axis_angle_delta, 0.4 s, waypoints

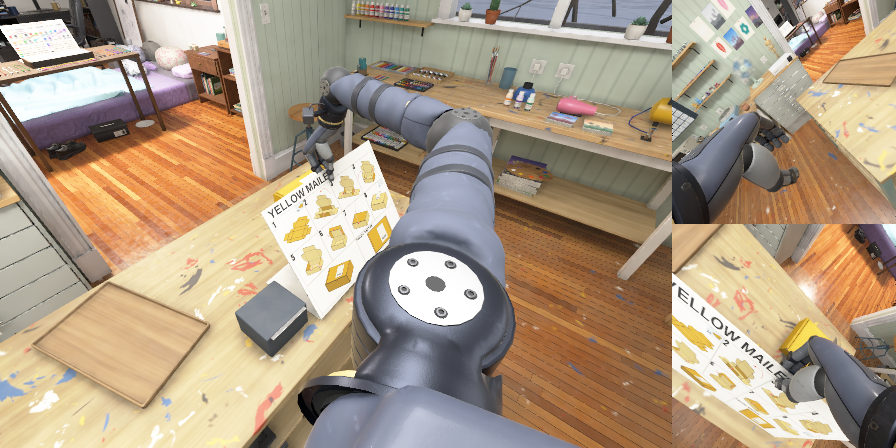R 357 -706 247, -40 7 -91, 90 -14 -40, 0, tips 15 41 124, 22 52 125, 4 52 125, -13 50 122, -27 51 109. L 459 265 284, 19 -9 -98, -89 41 -21, 40, tips 15 -19 124, 21 -74 125, 4 -75 125, -12 -75 122, -27 -77 109. Base. Head -68 41. Camera 79 -76 683, 29 -70 -65, -93 -38 0

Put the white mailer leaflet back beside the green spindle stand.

right position: 0.2 -0.2 -0.3; rotation: -0.93 0.35 0.04 0.3; gripper: 0.0; thumb: 0.0 2.1 -1.0; index: -0.2 -1.2 -0.5; middle: 0.0 -0.2 0.0; ring: 0.1 -0.4 -0.2; little: 0.1 -0.2 -0.1
left position: 0.2 -0.1 0.0; rotation: 0.55 0.83 -0.01 0.1; gripper: 4.1; thumb: 0.0 0.0 0.0; little: 0.0 0.0 0.0
base: 0.0 0.0 0.0
